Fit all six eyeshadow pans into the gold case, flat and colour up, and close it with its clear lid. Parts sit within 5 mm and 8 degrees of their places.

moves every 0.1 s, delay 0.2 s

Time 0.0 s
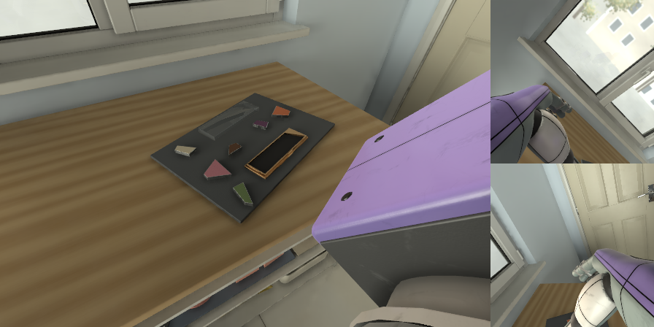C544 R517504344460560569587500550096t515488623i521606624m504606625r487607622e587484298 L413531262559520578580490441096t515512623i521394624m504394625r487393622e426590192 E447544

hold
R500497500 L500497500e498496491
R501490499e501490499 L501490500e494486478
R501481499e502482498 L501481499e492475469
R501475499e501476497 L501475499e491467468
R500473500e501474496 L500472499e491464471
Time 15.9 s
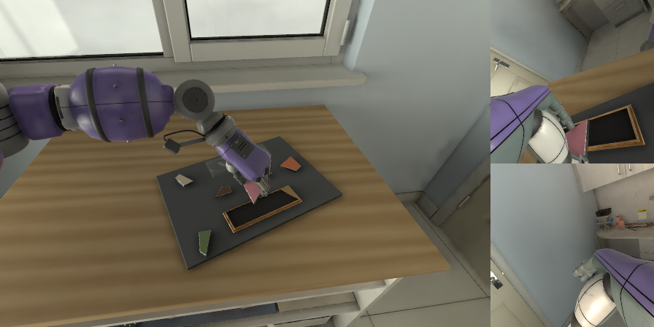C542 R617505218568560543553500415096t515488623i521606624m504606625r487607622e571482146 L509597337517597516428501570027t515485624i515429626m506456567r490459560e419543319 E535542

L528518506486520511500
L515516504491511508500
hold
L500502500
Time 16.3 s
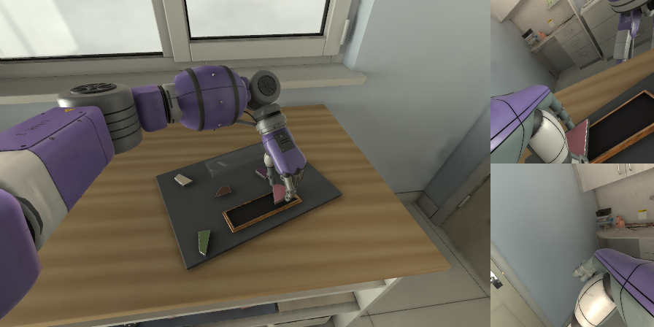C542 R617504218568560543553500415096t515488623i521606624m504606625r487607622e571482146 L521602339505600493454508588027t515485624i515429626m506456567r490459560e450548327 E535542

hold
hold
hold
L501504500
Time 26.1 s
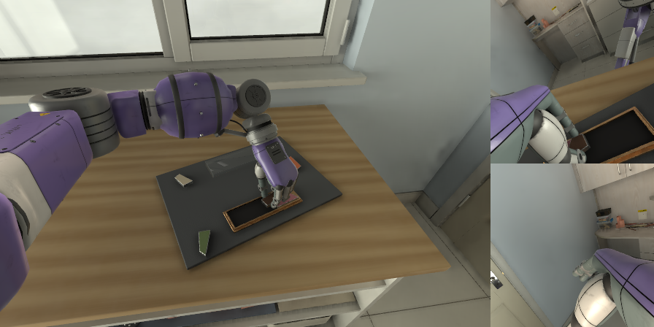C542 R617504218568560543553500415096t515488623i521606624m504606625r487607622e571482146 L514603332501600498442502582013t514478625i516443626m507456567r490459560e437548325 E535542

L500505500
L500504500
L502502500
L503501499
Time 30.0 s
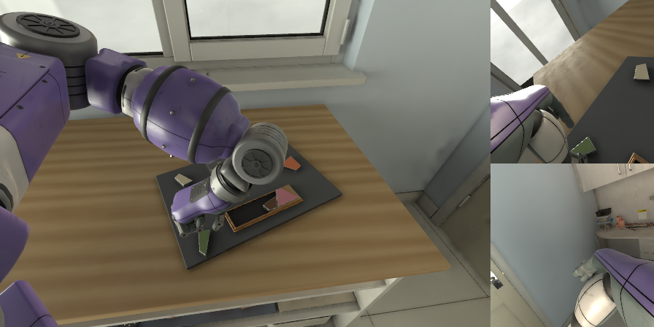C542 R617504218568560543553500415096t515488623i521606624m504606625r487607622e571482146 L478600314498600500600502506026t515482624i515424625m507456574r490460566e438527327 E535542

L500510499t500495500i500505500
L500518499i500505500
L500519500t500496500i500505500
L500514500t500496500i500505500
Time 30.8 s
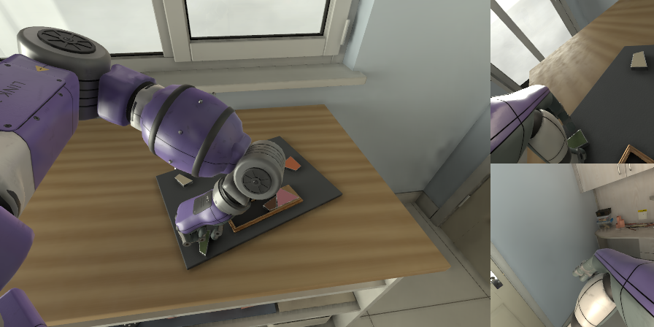C542 R617504218568560543553500415096t515488623i521606624m504606625r487607622e571482146 L478608314498600500600502506015t515474624i515433626m507456574r490460566e440531327 E535542

Lt500495500i501506500
Lt500494500i501506500
Lt500497499i500502499
L499501500t501493498i501506498m500500498r500500499
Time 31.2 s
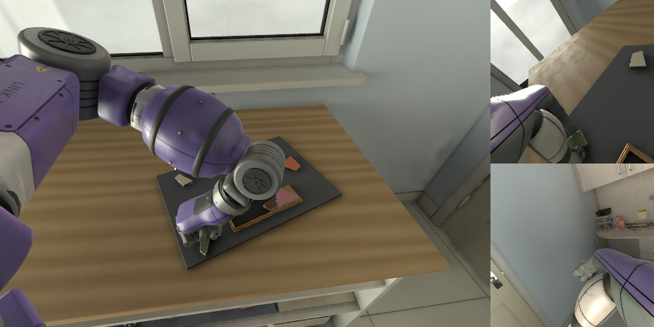C542 R617504218568560543553500415096t515488623i521606624m504606625r487607622e571482147 L478608314499600500600501506011t515473625i515438626m507456574r490460566e440531327 E535542

L499495500m500500497r500500497
L500488500501499500500t501492498
L503482501504494499500i501506498m500500497r500500497
L506481503508486497500t500494499i500505499m500500497r500500497
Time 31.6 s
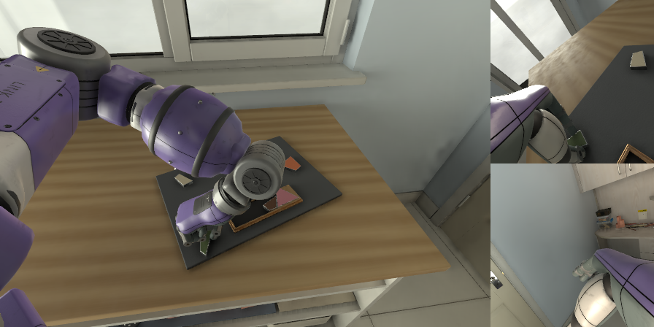C542 R617504218568560543553500415096t515488623i521606624m504606625r487607622e571482146 L478606314499600500600501506009t515472624i516439626m507456572r490460564e439530327 E535542

L512483507511473493500m500500497r500499498
L517486510512462489500e491490497
Re500500500 L519490512511457486500
L520492513509456484500
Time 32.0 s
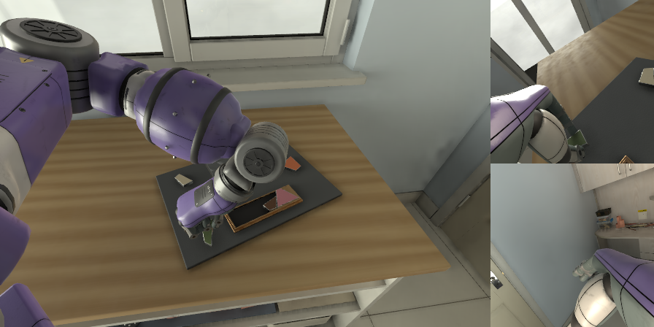C542 R617504218568560543553500415096t515488623i521606624m504606625r487607622e572482146 L481599316504599512594492532009t515472624i515439626m507456569r490459561e437527327 E535542

L519495513504457483500e480500494
L520494515500457483500
L521498516495458485500
L521501516490459488500
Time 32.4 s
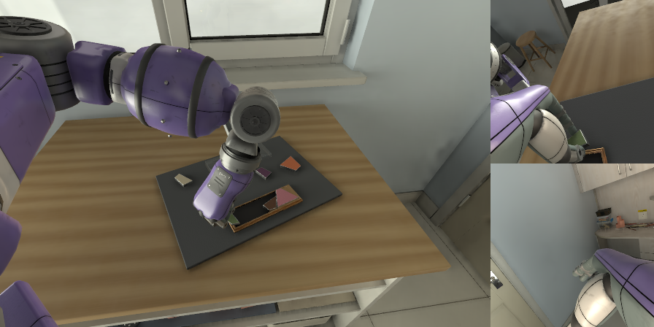C542 R617504218568560543553500415096t515488623i521606624m504606625r487607622e571482146 L490596322513595528554470579009t515472625i515439626m507456568r490459561e429526324 E535542

L521504517486457492500
L521506517483456495500i501506498e502508501
L522508517482458498500t500494499i501507498m500500499r500500499e508507503
L521510516483461501500t500493499e509508503
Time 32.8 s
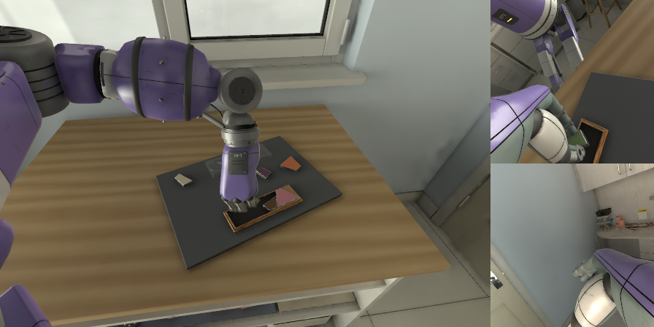C542 R617504218568560543553500415096t515488623i521606624m504606625r487607622e571482146 L499596328511597520494480598009t515472625i515439626m507456568r490459561e428530324 E535542

L516515513486470504500m500500498
L510517509490480504500
L505512504495491502500
L502504500498497501500t501495498i501505498
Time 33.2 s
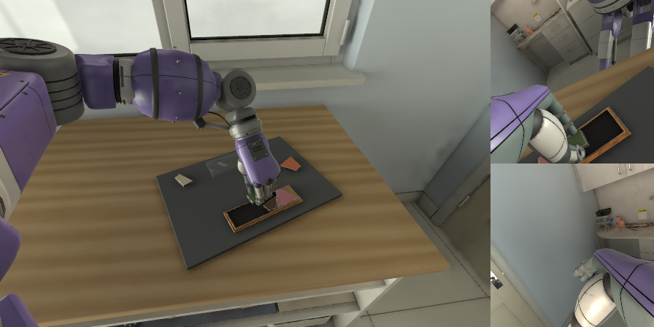C542 R617505218568560543553500415096t515488623i521606624m504606625r487607622e571482146 L506602334502600502447500585009t515472625i515439626m507456567r490459560e432534325 E535542

Lm500500501
L499500500
Lt500494499r500500501
L499500500501498499500
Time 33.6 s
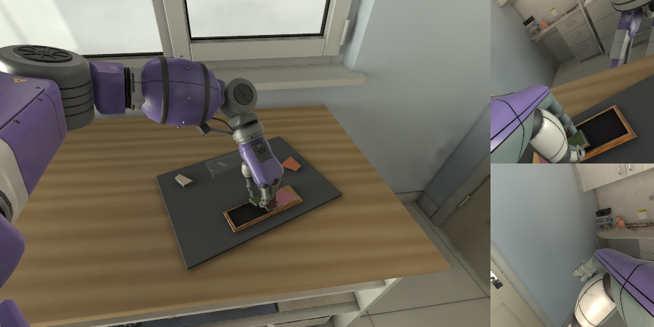C542 R617505218568560543553500415096t515488623i521606624m504606625r487607622e571482146 L507603334501600498443502582009t515472624i516439625m507456567r490459560e433535326 E535542

L500501499501496499500
L500503499
L500506499
L500506500
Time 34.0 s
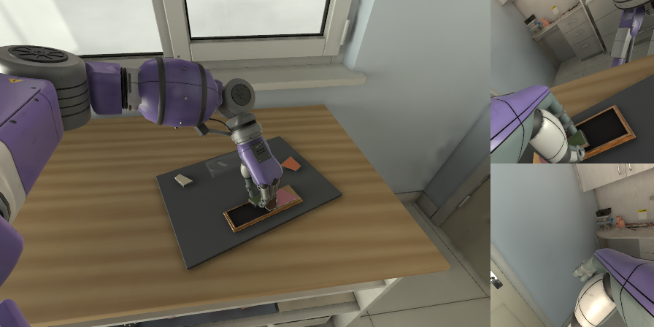C542 R617505218568560543553500415096t515488623i521606624m504606625r487607622e572482146 L507604334502600499440501580009t515472625i516439625m507456567r490459560e432535325 E535542

L500504500
L500502501
hold
hold
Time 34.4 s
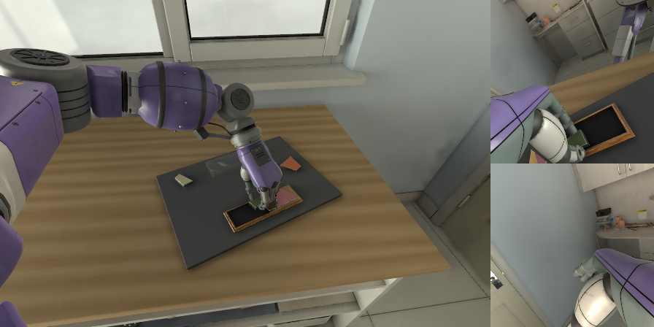C542 R617505218568560543553500415096t515488623i521606624m504606625r487607622e571482146 L506606334502600499440501580009t515472625i516439625m507456567r490459561e432536325 E535542

hold
L500500500501499500500t500497500i500503500
Lt499500500i500501500
L499500500500500500500t500501500i500499500
Lt500502500i500499500
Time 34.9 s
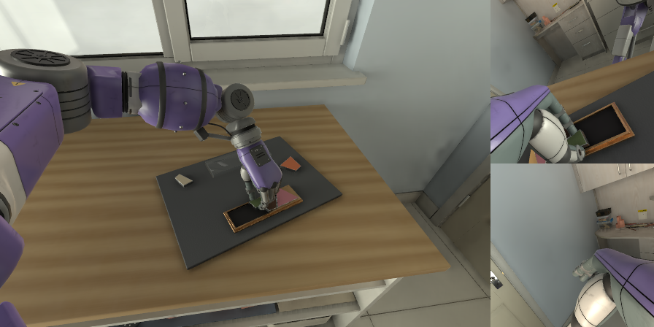C542 R617505218568560543553500415096t515488623i521606624m504606625r487607622e571482146 L506606334502600500440501580010t515472625i515438626m507456567r490459561e432536325 E535542

L494499498502500501500t501502500i500498500
L488499496505500503500t501503500i500497500
L484498496507500504500t500506500i500492500m500500502r500501502
L484499497508500504500t500504499i500492499m500501504r500501504
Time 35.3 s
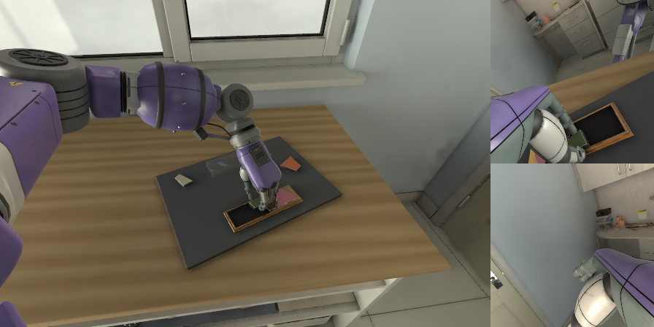C542 R617505218568560543553500415096t515488623i521606624m504606625r487607622e571482146 L505606334501600502440499580013t515474625i516437626m507456567r490459561e429535324 E535542

L486499502507500504500i500494499r500501504
L489500507505500503500m499500504r500500503e495494498
L495500510m499500503r500500502
L502500511t500499500i500501500
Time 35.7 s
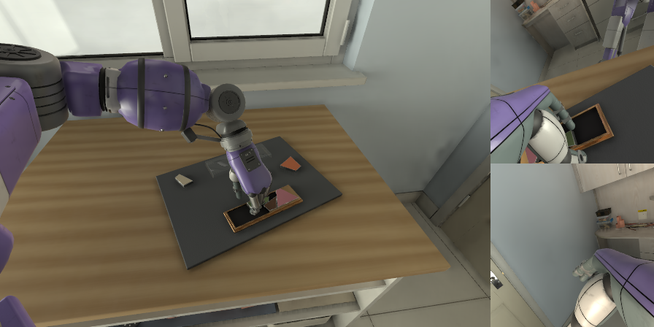C542 R617505218568560543553500415096t515488623i521606624m504606625r487607622e572482147 L499605334495599512440487579021t515478624i515427625m507457571r490460564e425533323 E535542

L508501509
L512500508
L512500506
L509500504
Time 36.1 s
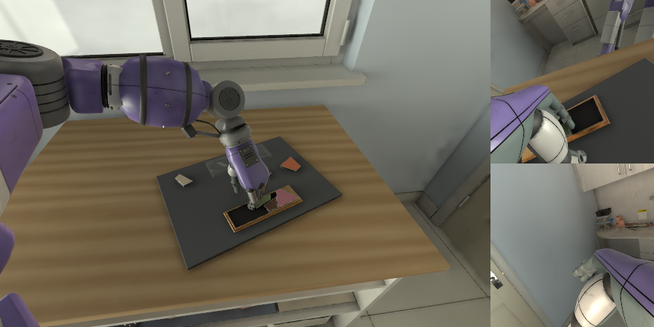C542 R617505219568560543553500415096t515488623i521606624m504606625r487607622e572482147 L500606338494599513440486579021t515478624i515427625m506457574r490460566e428533324 E535542

L505500502
hold
hold
hold
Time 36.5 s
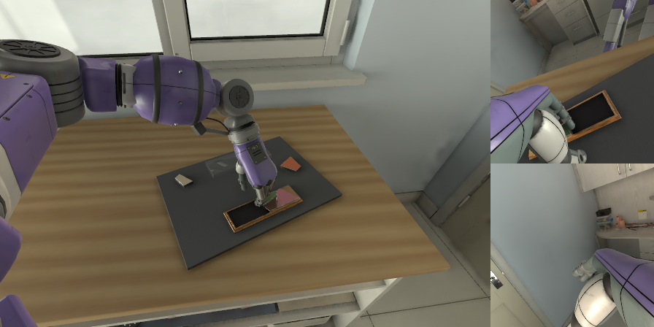C542 R617505219568560543553500415096t515488623i521606624m504606625r487607622e572482147 L503606340494599513440486579020t515478624i515428625m506457574r490460566e431533325 E535542

L497494500498500499500t500505500i500496500
L495488499496499497500
L496482501500494495500
L500481504506487493500
L504482510511474490500e468492486
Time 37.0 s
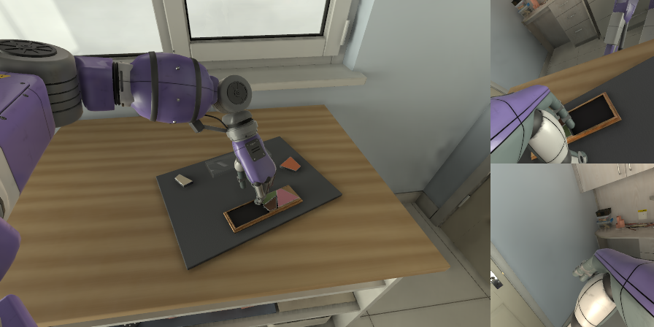C542 R617505219568560543553500415096t515488623i521606624m504606625r487607622e572482146 L502602339497599510439490578026t515481624i516424625m506457574r490460566e427532324 E535542

L505487514512464486500e464493482
L506489517510458482500
L507491518506458481500
L508494517501461483500
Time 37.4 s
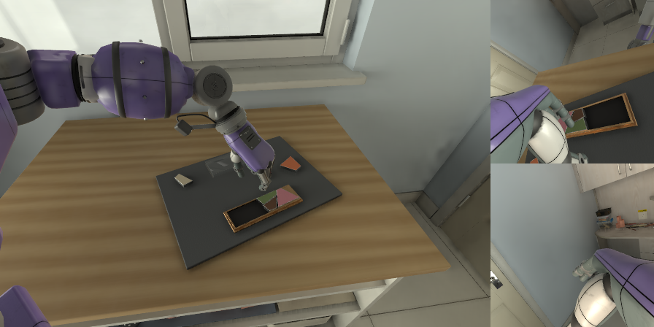C542 R617504218568560543553500415096t515488623i521606624m504606625r487607622e571482146 L503595344505597525412492547027t515482624i515424625m506457574r490460566e414530317 E535542

L508496517497463484500
L508499518492463487500e500512499
L509502520486460490500e508514505
L509506521483459495500e519510512
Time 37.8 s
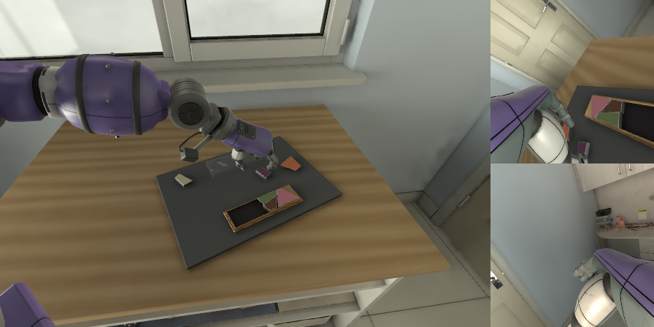C542 R617504218568560543553500415096t515488623i521606624m504606625r487607622e571482146 L507593352512595530401514494027t515482624i515424625m506457574r490460566e410532314 E535542

L510508522482458498500
L508512519483465501500
L506516513486477503500
L503514507491488503500
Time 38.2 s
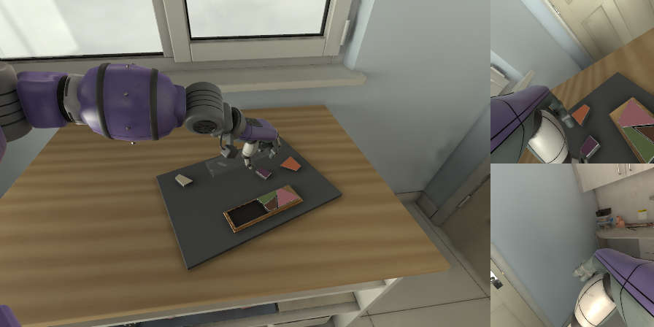C542 R617505218568560543553500415096t515488623i521606624m504606625r487607622e571482146 L510596359506599512422512439027t515482624i515424625m506457574r490460566e419536320 E535542

hold
L500500500500499501500
hold
L500500500
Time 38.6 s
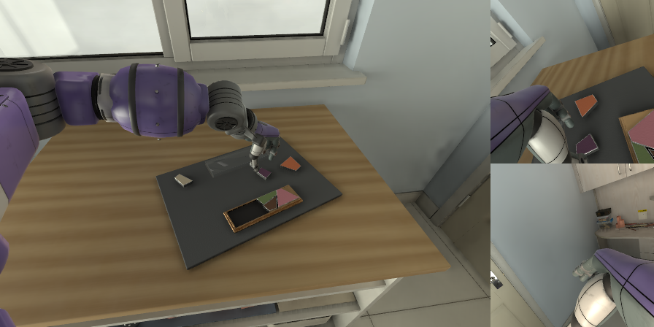C542 R617504218568560543553500415096t515488623i521606624m504606625r487607622e571482146 L511600361502600501432502427027t515482624i515424625m506457574r490460566e423537322 E535542

hold
hold
L500510500t500496500i500503500
L500519500i500504500
L500521500t500496500
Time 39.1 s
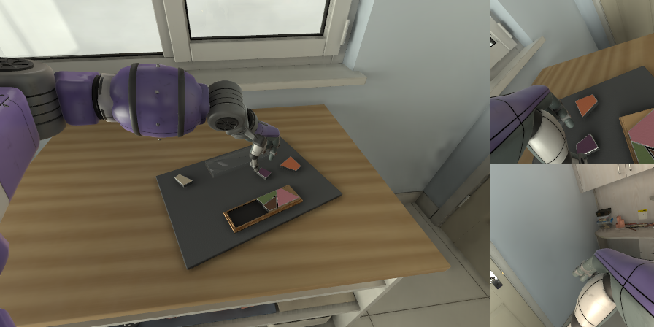C542 R617504218568560543553500415096t515488623i521606624m504606625r487607622e571482146 L511600361501600502432502427027t515482624i515424625m506457574r490460566e423537322 E535542

L500515500t500496500i500504500
L500509499
L500504500t500497500i500503500
Lt499497500i499504500
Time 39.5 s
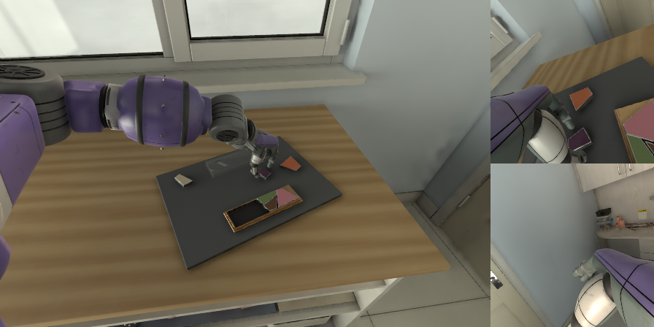C542 R617504218568560543553500415096t515488623i521606624m504606625r487607622e571482146 L511607361501600502432502427020t515477624i516428625m506457574r490460566e424540322 E535542

L500501500
Lt499496500i499504500
Lt500496500i500504500
Lt500496500i500504500
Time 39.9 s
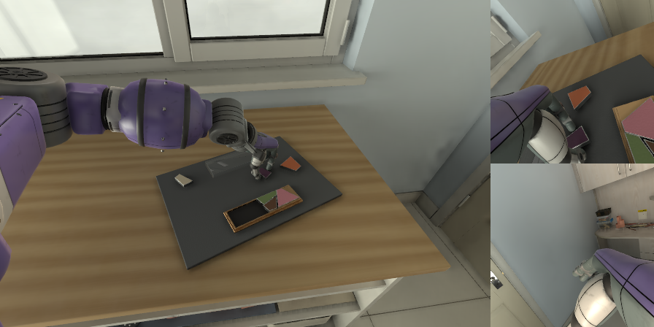C542 R617504218568560543553500415096t515488623i521606624m504606625r487607622e571482147 L511608361501600502432502427016t515476624i515432625m506457574r490460566e424540322 E535542

L500500501t500495500i500505500
L500494501t500494500i500505500
L500487500500501499500t500495500i501505500
L498481494504507497500t500498499i500503499
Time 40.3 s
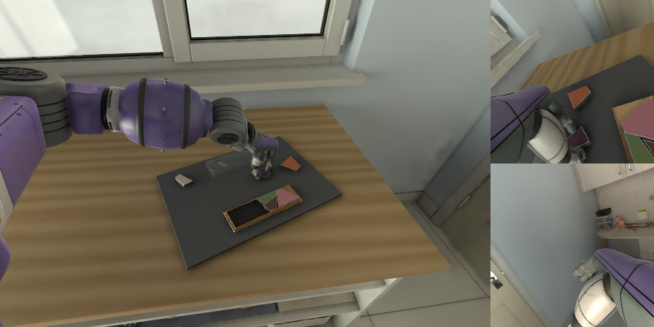C542 R617504218568560543553500415096t515488623i521606624m504606625r487607622e571482147 L511608361501600501432502427011t515473625i515436625m506457574r490460566e424540322 E535542

L495480488510516496500t501495498i501506498m500500498r500500498e478491490
L491482478515530496500m500500497r500500497e469490484
L488486469518541498500t501492499i501506499e466490480
L487491468517543500500m500500497r500500497e470490481
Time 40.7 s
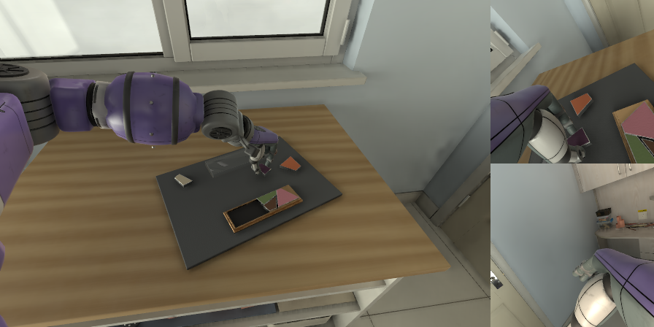C542 R617504218568560543553500415096t515488623i521606624m504606625r487607622e571482146 L510600358506599510422511439010t515472624i515437625m506457573r490460565e416536318 E535542

L489493472515539502500t500493499m500500497r500500497
L490496475513536505500i501507498m500500497
L491498475509536507500
L491499476506535509500m500499498r500499499
